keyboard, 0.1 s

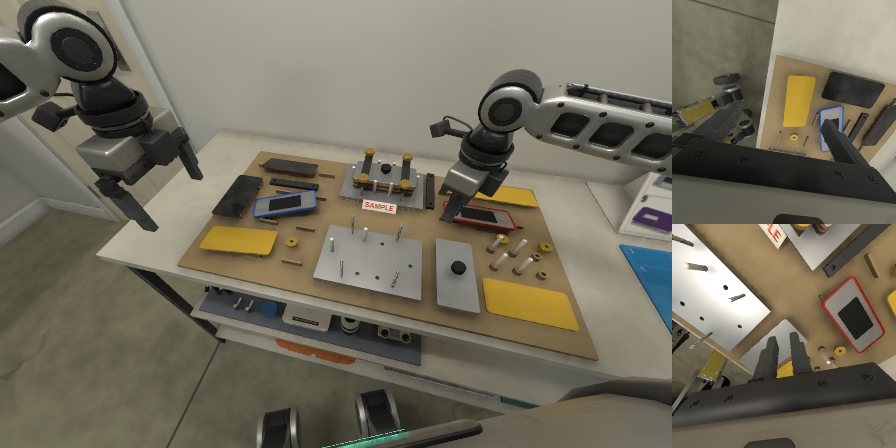R 222 355 328, 0 100 0, 68 0 73, 18. L -264 284 298, 0 100 0, 23 0 97, 110. Base. Head -10 50. Camera 476, 0 77 64, 100 0 0

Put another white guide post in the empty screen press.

R> d26 f2
